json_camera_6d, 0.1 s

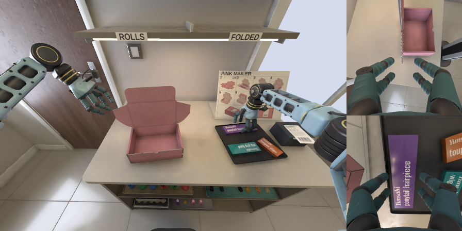R 392 57 659, 0 75 66, 15 65 -74, 61, tips 19 -39 131, 19 38 131, -19 38 131, -19 -38 131. L -285 -41 493, 50 62 61, 12 64 -76, 39, tips 18 28 131, 19 -28 131, -19 -28 131, -19 28 131. Base. Head 0 41. Camera 524, 0 -75 -66
{"right": {"position": [0.392, 0.057, 0.659], "rotation": [0.988, -0.102, 0.113, 0.152, 0.655, -0.740], "gripper": 0.061, "thumb": [0.019, -0.039, 0.131], "index": [0.019, 0.038, 0.131], "middle": [-0.019, 0.038, 0.131], "ring": [-0.019, -0.038, 0.131]}, "left": {"position": [-0.285, -0.041, 0.493], "rotation": [0.861, -0.445, -0.247, 0.116, 0.645, -0.756], "gripper": 0.039, "thumb": [0.018, 0.028, 0.131], "index": [0.019, -0.028, 0.131], "middle": [-0.019, -0.028, 0.131], "ring": [-0.019, 0.028, 0.131]}, "base": [0.000, 0.000, 0.000], "head": [0.000, 0.720]}

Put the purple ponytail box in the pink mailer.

{"right": {"position": [0.392, 0.068, 0.668], "rotation": [0.989, -0.097, 0.109, 0.146, 0.655, -0.741], "gripper": 0.066, "thumb": [0.019, -0.041, 0.131], "index": [0.019, 0.041, 0.131], "middle": [-0.019, 0.041, 0.131], "ring": [-0.019, -0.041, 0.131]}, "left": {"position": [-0.285, -0.041, 0.493], "rotation": [0.861, -0.445, -0.247, 0.117, 0.645, -0.755], "gripper": 0.039, "thumb": [0.018, 0.027, 0.131], "index": [0.019, -0.027, 0.130], "middle": [-0.019, -0.028, 0.131], "ring": [-0.019, 0.028, 0.131]}, "base": [0.000, 0.000, 0.000], "head": [0.003, 0.721]}
